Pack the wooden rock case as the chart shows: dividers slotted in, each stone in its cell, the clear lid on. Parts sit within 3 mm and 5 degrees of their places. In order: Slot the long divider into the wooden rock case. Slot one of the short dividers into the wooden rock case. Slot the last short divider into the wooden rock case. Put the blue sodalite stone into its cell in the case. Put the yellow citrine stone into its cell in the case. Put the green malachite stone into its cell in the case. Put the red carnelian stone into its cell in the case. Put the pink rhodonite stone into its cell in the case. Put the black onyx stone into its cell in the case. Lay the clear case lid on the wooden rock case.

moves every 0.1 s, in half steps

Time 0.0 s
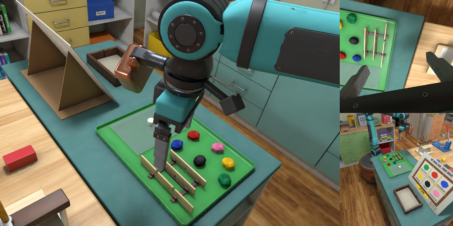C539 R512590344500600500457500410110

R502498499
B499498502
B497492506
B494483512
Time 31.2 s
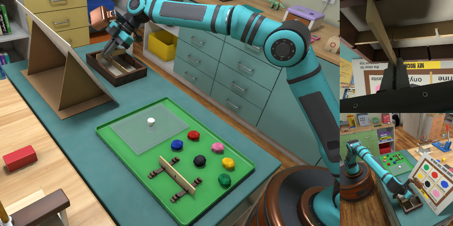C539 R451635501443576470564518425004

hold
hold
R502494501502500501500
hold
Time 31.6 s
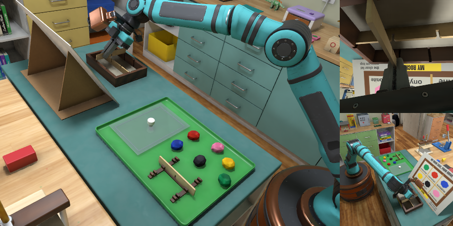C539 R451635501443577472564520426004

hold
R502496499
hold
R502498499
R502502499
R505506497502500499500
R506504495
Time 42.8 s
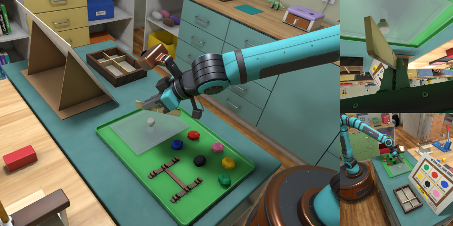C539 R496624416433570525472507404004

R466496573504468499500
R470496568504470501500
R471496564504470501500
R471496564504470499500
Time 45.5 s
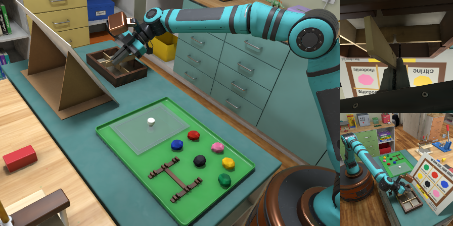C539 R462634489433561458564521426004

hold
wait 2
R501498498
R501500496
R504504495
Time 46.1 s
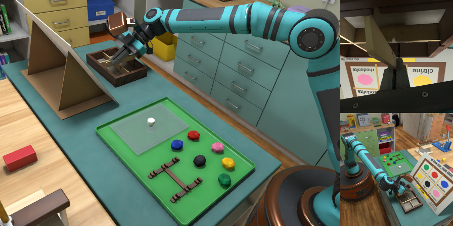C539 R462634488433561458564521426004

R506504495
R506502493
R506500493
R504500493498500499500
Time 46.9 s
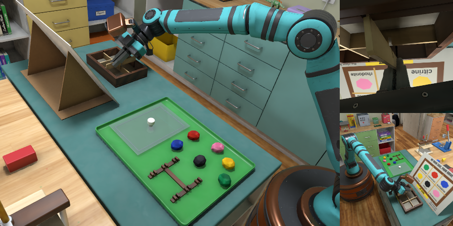C539 R462635487436562455565513425004

R501500502482500484500
R505500506486500490500
R505502504
R504504501
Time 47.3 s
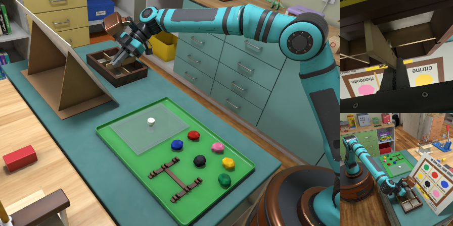C539 R463636488441562449566501425004

R500508500
R499508498
R501508498500500500500
R501508498
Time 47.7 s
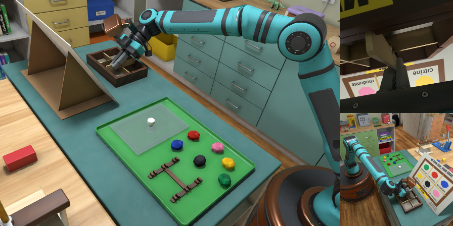C539 R462638488441562449566500425004

R502508499
R502510499
R502510499
R502508499
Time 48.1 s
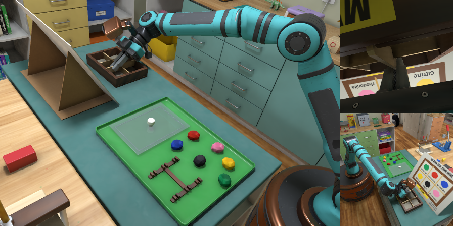C539 R462641488441562449566500425004

R502508499
R502508499
R501508498
R501508498
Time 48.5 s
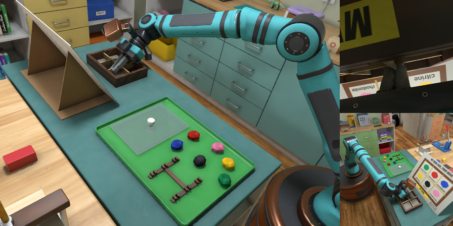C539 R462643488441562449566500425004

hold
hold
hold
R502498499500500500511
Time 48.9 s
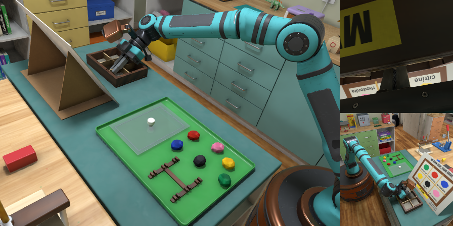C539 R462643488441563449566500425004

hold
hold
hold
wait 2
R502480499
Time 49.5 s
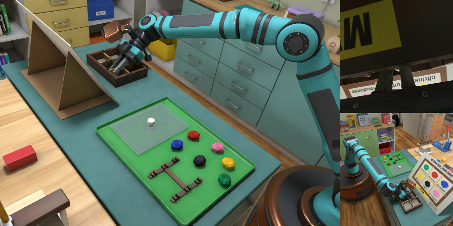C539 R462644488441563449566500425015

R502460499
R506430493
R513414483498502501500
R533418451497504503500
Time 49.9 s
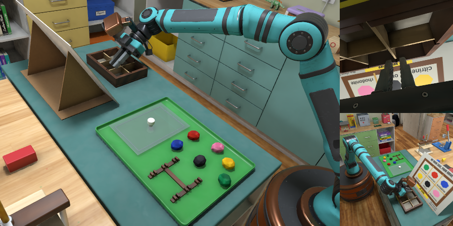C539 R463634487441562449566500425015

R555436418496506505500
R572460390496506507500
R579478379494508507540
R579492377494508505500
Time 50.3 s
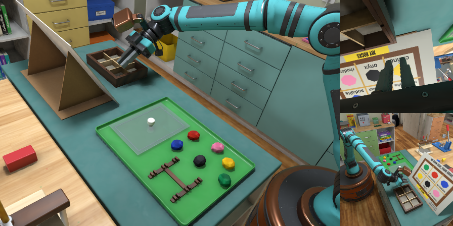C539 R473626470437558449562500422017

R581496380497508503500
R581496378499508502500
R581498378500508500500
R581498378503510497500
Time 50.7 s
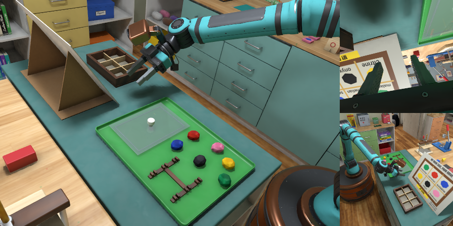C539 R486626449433557452558500419055

R581498380505510491500
R581496380508510488500
R581496380511508484500
R581496380512508481500
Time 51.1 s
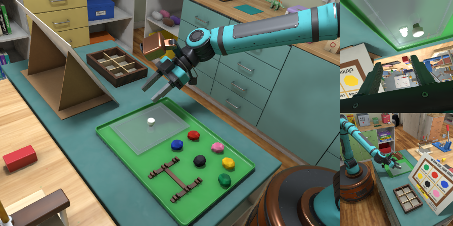C539 R498626430433561458553500415055

R581498378512508479500
R581504378513508477500
R578514381512508479500
R567530397512506481500
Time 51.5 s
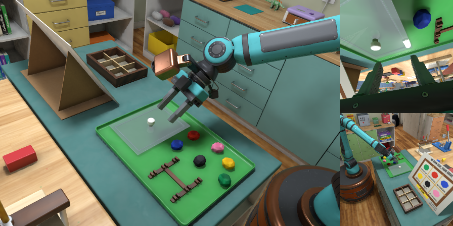C539 R513627406441574467548500412055

R555546418509504484500
R535552450506502487500
R518548474502502492500
R507528492
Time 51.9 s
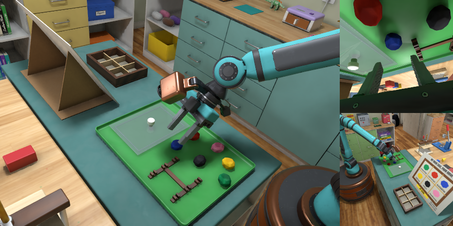C539 R520636395446580472546500411055

hold
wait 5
R502498501
hold
hold
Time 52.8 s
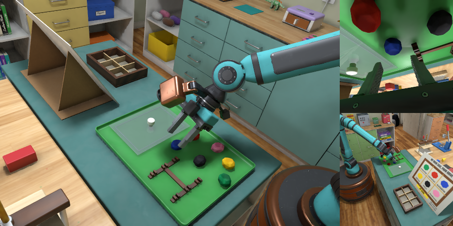C539 R520638395447580472546500411055

R502512501
R502526501
R502530501
R500524500
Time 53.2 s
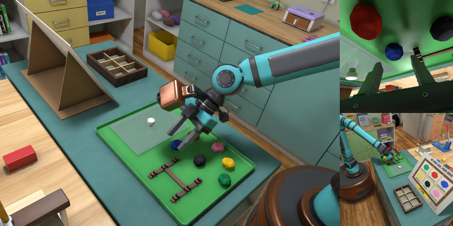C539 R520641395447580472546499411055

R502512501502500501500
R502504499
hold
R502496499500500500460
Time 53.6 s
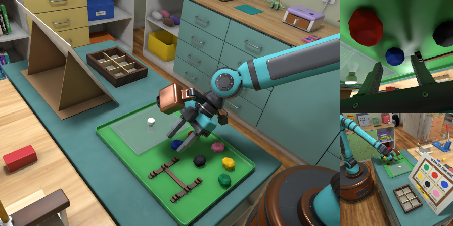C539 R520643395446580472546500411055

R502498501500500500460
R502498501500500500460
R502498499500500500490
R502494499500500500490
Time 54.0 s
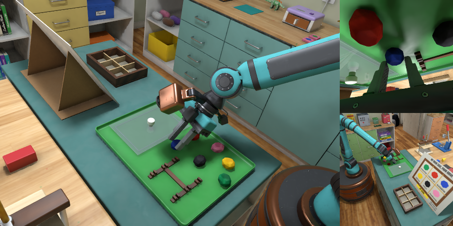C539 R520643395447580472546500411032

R502480499500500500490
R499458502499502502500
R492424514499508504500
R478400533498518506500
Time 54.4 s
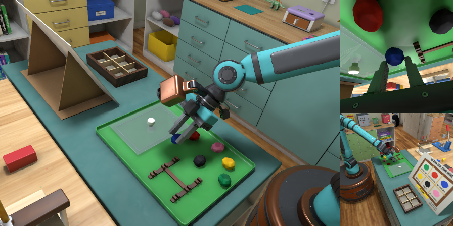C539 R520635396445579473543500410032

R456402564497526510500
R437424594495532511500
R422456617496536513500
R415478629496540513500
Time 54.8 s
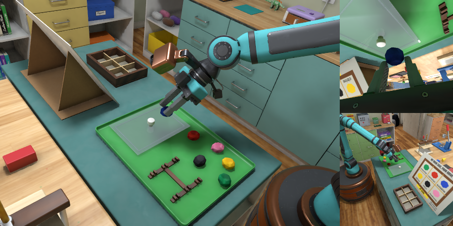C539 R509623413436575483526499403032

R412492633499544512500
R411496635500546513500
R412498633501546511500
R412498633502548509500
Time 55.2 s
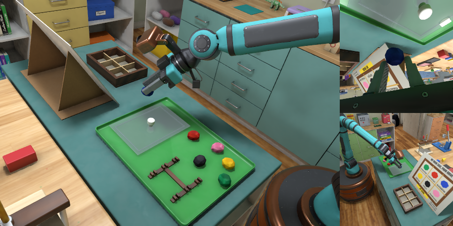C539 R493623436429571500499499400032

R412496631503548505500
R412496631503550503500
R414496631502550501500
R415498629501548498500
